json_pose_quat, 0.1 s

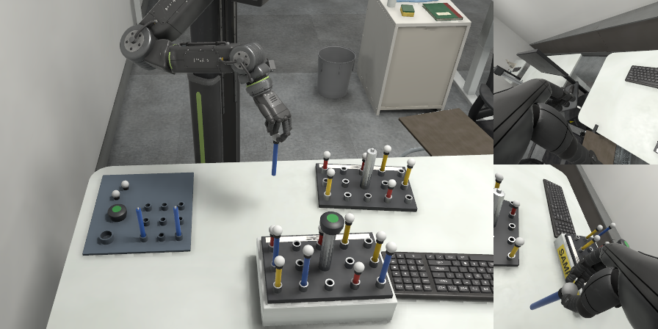R 304 -404 239, -2 -1 -100, 95 -31 -1, 13, tips 13 27 104, 20 52 105, 5 53 105, -8 36 47, -18 35 43. L 565 -68 613, 0 0 -100, -100 0 0, 81, tips 13 10 103, 18 -89 104, 3 -90 105, -11 -90 102, -24 -88 86. Base. Camera 677 -1301 957, -35 68 -64, 89 46 1
{"right": {"position": [0.304, -0.404, 0.239], "rotation": [0.000, 0.808, 0.589, -0.010], "gripper": 0.013, "thumb": [0.013, 0.027, 0.104], "index": [0.020, 0.052, 0.105], "middle": [0.005, 0.053, 0.105], "ring": [-0.008, 0.036, 0.047], "little": [-0.018, 0.035, 0.043]}, "left": {"position": [0.565, -0.068, 0.613], "rotation": [0.001, -0.707, 0.707, 0.002], "gripper": 0.081, "thumb": [0.013, 0.010, 0.103], "index": [0.018, -0.089, 0.104], "middle": [0.003, -0.090, 0.105], "ring": [-0.011, -0.090, 0.102], "little": [-0.024, -0.088, 0.086]}, "base": [0.000, 0.000, 0.000]}

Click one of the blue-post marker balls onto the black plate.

{"right": {"position": [0.345, -0.351, 0.215], "rotation": [-0.004, 0.773, 0.635, -0.007], "gripper": 0.000, "thumb": [0.015, 0.038, 0.100], "index": [0.019, 0.045, 0.103], "middle": [0.004, 0.047, 0.103]}, "left": {"rotation": [0.000, -0.707, 0.707, 0.002]}}
